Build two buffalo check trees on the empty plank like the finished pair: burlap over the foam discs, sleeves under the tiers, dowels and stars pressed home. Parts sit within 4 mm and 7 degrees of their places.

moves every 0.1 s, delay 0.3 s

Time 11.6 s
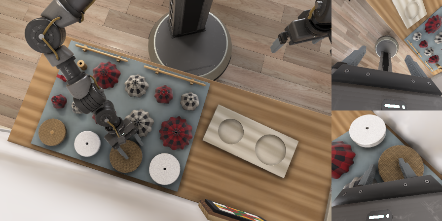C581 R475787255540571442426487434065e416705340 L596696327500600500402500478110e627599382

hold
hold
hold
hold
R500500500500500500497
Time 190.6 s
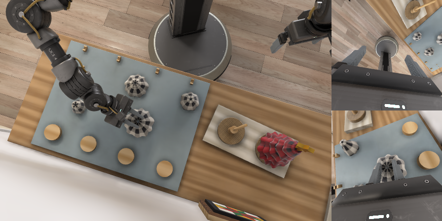C581 R482772282564571470457500410029e406698352 L596696327500600500402500478110e626599382

R544462496
R544461497
R544461497
R544462497e526488469
R544462496
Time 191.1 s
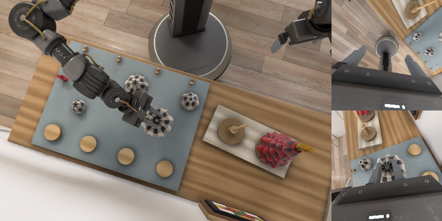C581 R502753280564571470458500409029e412695343 L596696327500600500402500478110e626599382

R543462496500501500500
R544462496
R544463497
R546465497
R549471496
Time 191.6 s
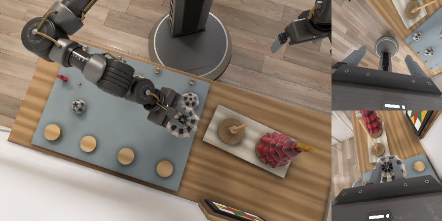C581 R523733278564571470457500410029e425690328 L596696327500600500402500478110e626599382

R553479495
R555490495
R557498495e552492480
R554505495
R547510495
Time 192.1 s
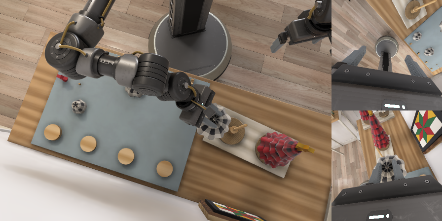C581 R547718276563571469457500410029e446682313 L596696327500600500402500478110e626599382

R531516497
R514520499
R502514499
hold
R499501500
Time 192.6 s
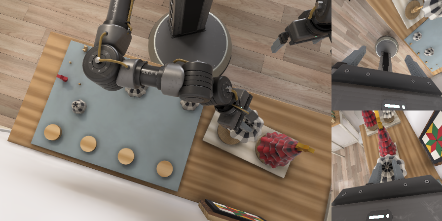C581 R572720274563571470457499410029e468681306 L596696327500600500402500478110e626599382

R500500501
hold
hold
hold
R500501500
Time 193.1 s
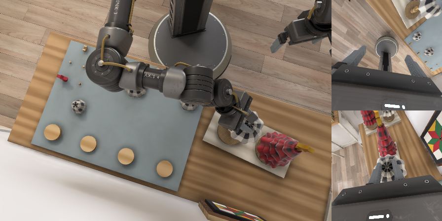C581 R573724274563571469457499410029e469684306 L596696327500600500402500478110e626599382

R500502500
R501504501
R500505501
R500506501
R499506500
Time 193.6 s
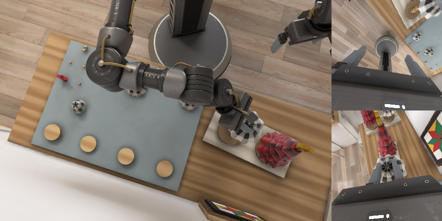C581 R573725274563571469457499410029e469684306 L596696327500600500402500478110e626599382

R500504500
hold
hold
hold
R500514500
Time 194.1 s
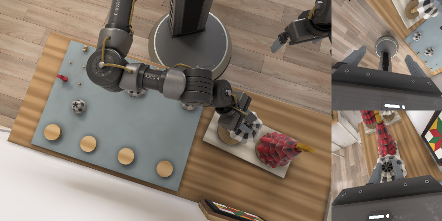C581 R573727274563571469457499410029e468686306 L596696327500600500402500478110e626599382

R500530500
R499544500
R499548500
R499551500
R500550501
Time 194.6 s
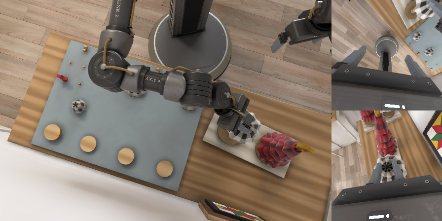C581 R573735274563571469457499410029e468690306 L596696327500600500402500478110e626599382

R500547501
R500541501
R500531500
R500520500
R500509500
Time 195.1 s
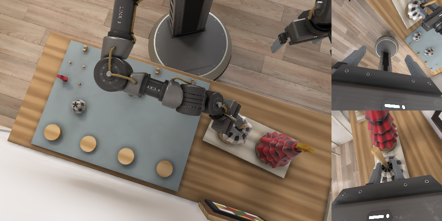C581 R573759274563571469457500410029e468706309 L596696327500600500402500478110e626599382

hold
R500501500
hold
hold
R500501500500500500519
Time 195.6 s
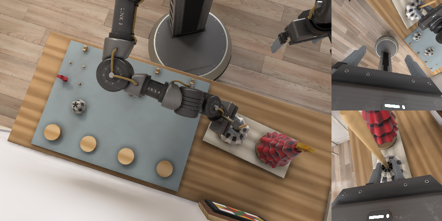C581 R573766274564571469457500410029e468711311 L596696327500600500402500478110e626599382

hold
hold
hold
hold
hold
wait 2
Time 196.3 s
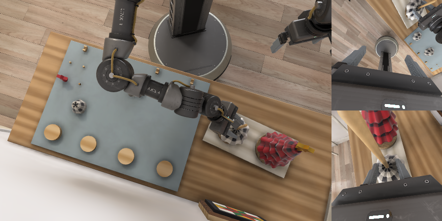C581 R573767274564571469457500410048e468712311 L596696327500600500402500478110e626600382

R489492505
R476485511
R463482517500499500500
R457485522500497500500
R451493524500494500500
R447500525501491500500
R445505525501490500500e445492529
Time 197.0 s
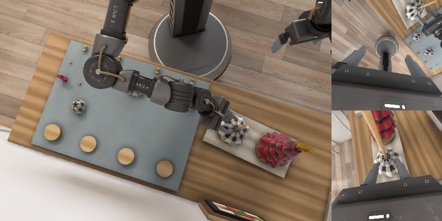C581 R562761279564571469457499410048e459709312 L596696327500600500402500478110e627599382

R445506526501490500500e449490531
R445507527500490500500
R446507527500491500500
R445506527500491500500
R445505526501490500500
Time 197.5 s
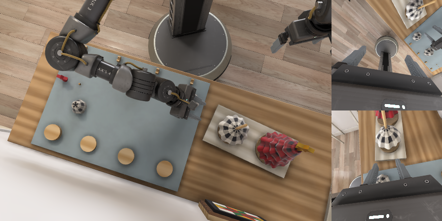C581 R536762291567571479471500404048e433705325 L596696327500600500402500478110e627599382

R444506526501490500500
R445506526501490500500
R446506526500490500500
R445506525500490500500
R444506526501491500500
